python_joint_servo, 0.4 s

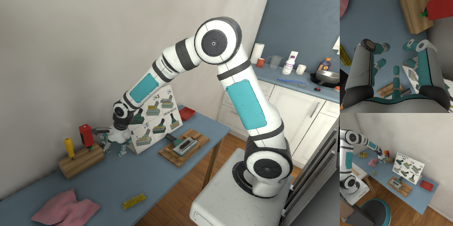R joints -17 29 110 0 23 95, 613 165 157, 29 8 -95, 21 -98 -2, 57, tips 0 -37 147, 35 -11 146, 22 30 147, -21 29 146, -34 -11 147. Torso joints 685. Base. Camera 49 496 753, 52 -67 -53, -75 -65 8
arm.servo_j([-0.290, 0.515, 1.920, -0.008, 0.402, 1.661])
arm.gripper.move(0.057)
arm.move_thumb(0.000, -0.037, 0.147)
arm.move_index(0.035, -0.011, 0.146)
arm.move_middle(0.022, 0.030, 0.147)
arm.move_ring(-0.021, 0.029, 0.146)
arm.move_little(-0.034, -0.011, 0.147)
torso.move(0.685)
base.move(0.000, 0.000, 0.000)

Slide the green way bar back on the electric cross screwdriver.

arm.servo_j([-0.293, 0.685, 1.906, -0.027, 0.242, 1.680])
arm.move_thumb(0.000, -0.037, 0.146)
arm.move_little(-0.034, -0.011, 0.146)
